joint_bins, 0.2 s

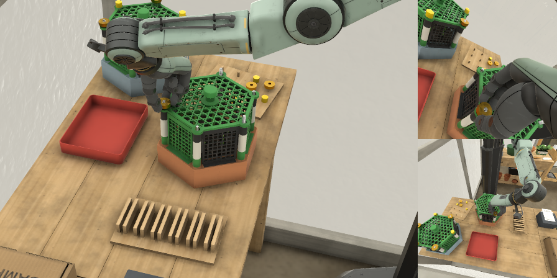R joints 41 49 31 -33 -99 120, 460 -496 186, -2 -1 -100, -95 -32 2, 20, tips 20 36 148, 31 76 149, 8 75 149, -14 52 68. Torso joints 834. Camera 1018 432 1038, -44 -60 -67, -82 57 3

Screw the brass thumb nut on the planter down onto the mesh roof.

128 127 131 128 127 127 12 127 122 130 129 131 129 128 130 129 128 128 128 128
